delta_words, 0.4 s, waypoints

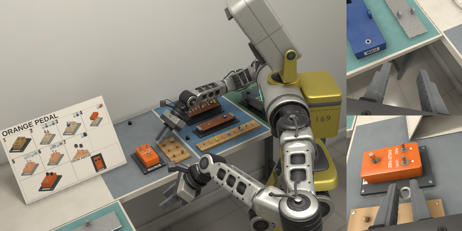R -184 919 1285, -67 62 -41, -52 0 85, 18. L -135 820 830, -72 68 14, 19 0 98, 39. Base. Camera 982, -7 53 84, 99 14 0

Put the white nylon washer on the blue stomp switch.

R left 30 up 30 near 59 ccw 4 close 7 L right 0 B500500500
